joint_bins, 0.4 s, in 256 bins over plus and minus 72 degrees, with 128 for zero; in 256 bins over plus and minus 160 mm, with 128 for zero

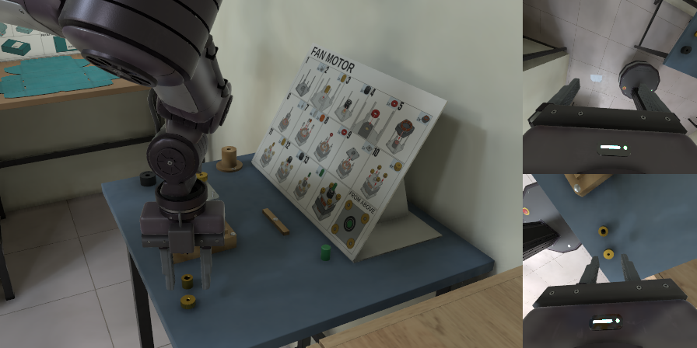R joints 86 75 -124 122 -58 -20 81, 308 -307 50, 0 0 -100, 78 -63 0, 40. L joints -9 124 4 111 -71 28 120, 401 424 309, 0 0 -100, 0 -100 0, 110. Torso joints 816. Base. Camera -24 -851 546, 58 67 -46, 76 -66 0

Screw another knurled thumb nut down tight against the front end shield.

121 124 126 122 136 126 125 94 128 128 128 128 128 128 128 255 128 128 128 128
